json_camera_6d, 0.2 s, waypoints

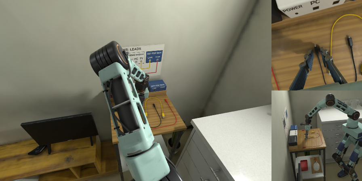R 25 115 922, -3 66 75, 97 -15 17, 26. Base. Camera 698, 0 -78 -63
{"arm": {"position": [0.025, 0.115, 0.922], "rotation": [-0.230, -0.735, 0.638, 0.973, -0.154, 0.173], "gripper": 0.026}, "base": [0.000, 0.000, 0.000]}

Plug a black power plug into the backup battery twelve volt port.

{"arm": {"position": [0.025, 0.121, 0.927], "rotation": [-0.230, -0.737, 0.635, 0.973, -0.153, 0.174], "gripper": 0.026}, "base": [0.000, 0.000, 0.000]}
